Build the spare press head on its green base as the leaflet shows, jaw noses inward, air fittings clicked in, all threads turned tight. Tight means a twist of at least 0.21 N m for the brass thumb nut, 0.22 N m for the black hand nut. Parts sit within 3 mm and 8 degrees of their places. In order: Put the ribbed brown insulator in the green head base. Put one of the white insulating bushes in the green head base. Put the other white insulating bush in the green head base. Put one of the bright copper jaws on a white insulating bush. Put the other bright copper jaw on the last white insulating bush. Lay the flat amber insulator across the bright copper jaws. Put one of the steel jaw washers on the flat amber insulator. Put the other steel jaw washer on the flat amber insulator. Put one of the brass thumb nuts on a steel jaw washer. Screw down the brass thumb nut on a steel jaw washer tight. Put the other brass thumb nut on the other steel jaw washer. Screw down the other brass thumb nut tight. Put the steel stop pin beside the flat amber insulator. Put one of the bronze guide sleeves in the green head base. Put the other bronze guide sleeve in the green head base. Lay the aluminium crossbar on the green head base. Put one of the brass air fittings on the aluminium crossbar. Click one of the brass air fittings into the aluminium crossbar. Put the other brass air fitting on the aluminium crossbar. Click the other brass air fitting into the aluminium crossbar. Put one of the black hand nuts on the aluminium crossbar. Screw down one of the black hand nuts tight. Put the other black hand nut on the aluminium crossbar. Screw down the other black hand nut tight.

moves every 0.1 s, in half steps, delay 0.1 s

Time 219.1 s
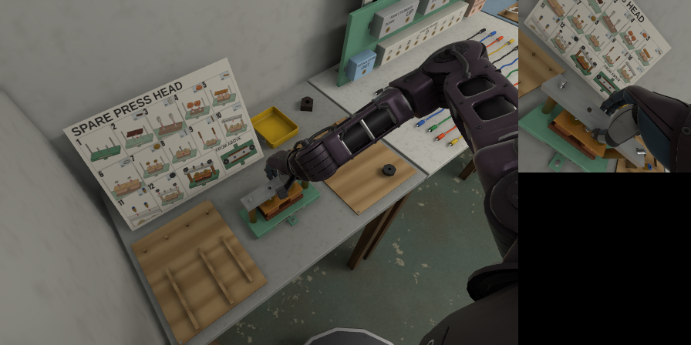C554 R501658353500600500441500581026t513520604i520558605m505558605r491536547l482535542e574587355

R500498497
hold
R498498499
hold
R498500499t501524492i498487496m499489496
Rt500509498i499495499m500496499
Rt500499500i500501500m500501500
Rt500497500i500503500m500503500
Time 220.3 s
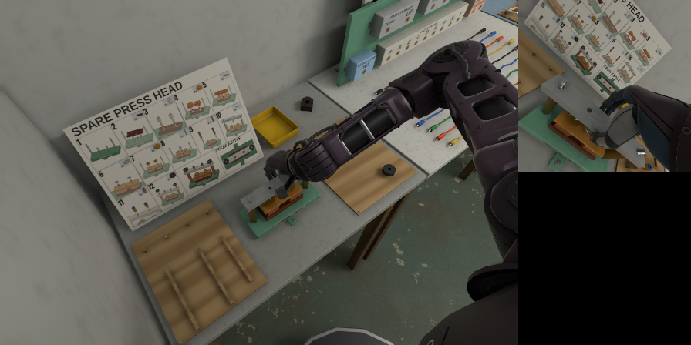C554 R501658353500600500441500581037t512514604i520564605m506564605r491536547l482535543e574587355

Rr501498504l500499505
Rr500498503l500499503
Rt500501500r500499503l501499503
hold
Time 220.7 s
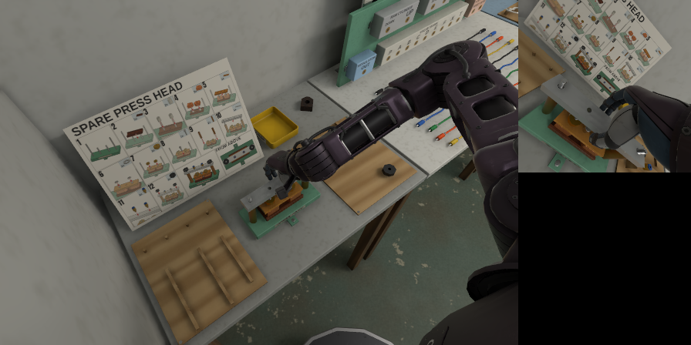C554 R501658353500600500441500581039t513513604i520565605m505565605r492533553l482533548e574587355

Rl500500501
Rr500501501l500500501
R503492500
R506476502
R520462517
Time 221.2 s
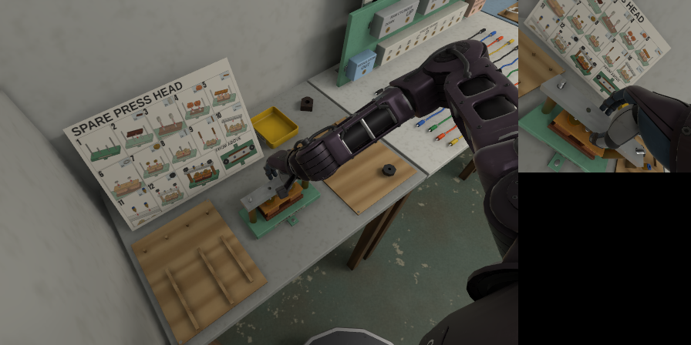C554 R501657353500600500441500581039t513514604i520565605m505565605r492534555l482533550e574587355

R546454541
R571458564t500505500i500495500m500495500
R585468579
R590484582500502500500t500505500i500495500m500495500
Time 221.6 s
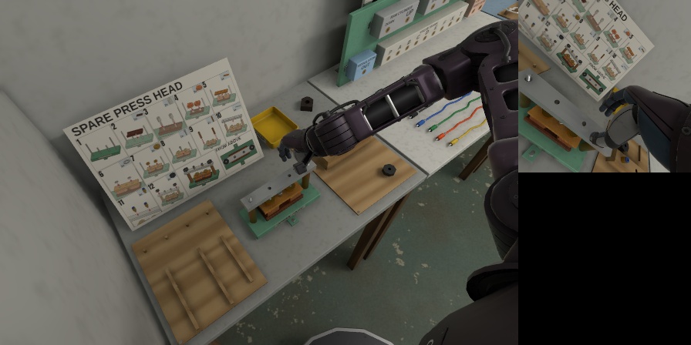C554 R512649363500600500441500581034t513516605i520562605m505562605r492534555l482533550e585578354

R589500581t500504500i500496500m500496500
R582516576t501508498i500496499m500496498
R572532567t500502500i500499500m500498500
R558546553t500508498i500496499m500496499l500500499
